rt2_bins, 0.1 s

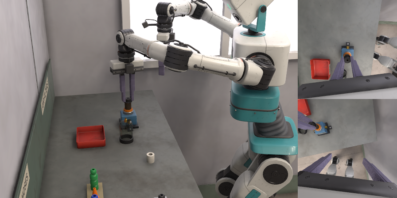R 439 -40 199, 0 0 -100, 0 -100 0, 128. L 560 159 124, 0 0 -100, -85 -53 0, 24. Camera 176 1584 748, 19 -90 -39, -98 -20 -1

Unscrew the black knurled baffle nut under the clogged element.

0 128 128 128 128 128 128 0 128 128 128 128 128 128 174
